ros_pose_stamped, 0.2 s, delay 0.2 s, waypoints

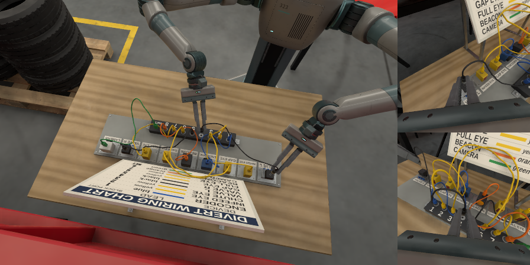R 703 -201 959, 60 37 -71, 52 -85 -1, 13. L 762 125 976, 67 -22 -71, -31 -95 0, 13. Base. Camera 1068 -90 1773, -38 -13 -92, -37 93 2
right_pose: {position: {x: 0.7032, y: -0.2007, z: 0.9588}, orientation: {x: -0.890, y: -0.250, z: -0.367, w: 0.106}}
right_gripper: {position: 0.0132}
left_pose: {position: {x: 0.7621, y: 0.1246, z: 0.9761}, orientation: {x: 0.912, y: -0.146, z: 0.378, w: 0.060}}
left_gripper: {position: 0.0130}
base: {forward: 0.0000, left: 0.0000, turn_left: 0.000}

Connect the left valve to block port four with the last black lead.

right_pose: {position: {x: 0.7035, y: -0.2025, z: 0.9427}, orientation: {x: -0.892, y: -0.253, z: -0.361, w: 0.106}}
right_gripper: {position: 0.0000}
left_pose: {position: {x: 0.7627, y: 0.1250, z: 0.9612}, orientation: {x: 0.915, y: -0.146, z: 0.371, w: 0.061}}
left_gripper: {position: 0.0000}
base: {forward: 0.0000, left: -0.0002, turn_left: 0.000}
